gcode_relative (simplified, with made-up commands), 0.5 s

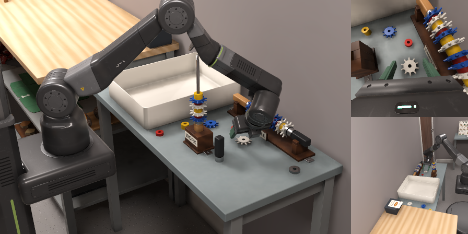R 590 -222 36, 18 63 -75, 96 -27 0, 72. Base. Camera -380 -1478 979, 43 76 -49, 86 -51 -4

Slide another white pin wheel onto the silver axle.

G91 G1 X-0.1 Y1.3 Z-12.1 A-0.3 B-0.3 C0.5 S71.8
